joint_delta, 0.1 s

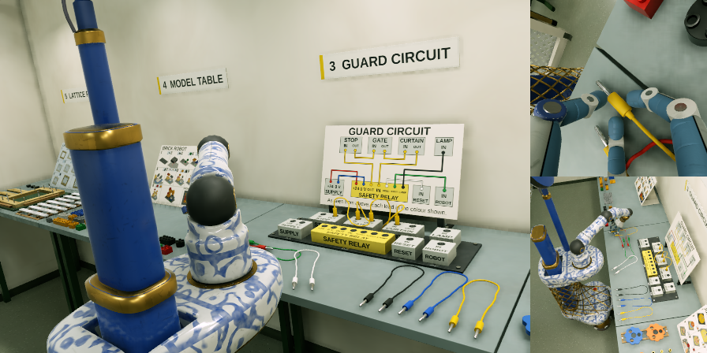R joints -44 75 2 51 24 85 34, 341 429 757, -63 -2 -77, 77 3 -63, 26, tips 0 -23 147, 19 7 145, -19 7 145. Torso joints 499. Base. Camera -553 -697 1322, 73 64 -24, 63 -77 -12

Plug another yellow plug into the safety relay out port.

R499501500501500499501496t500506500i497502502m503502502 B500500500
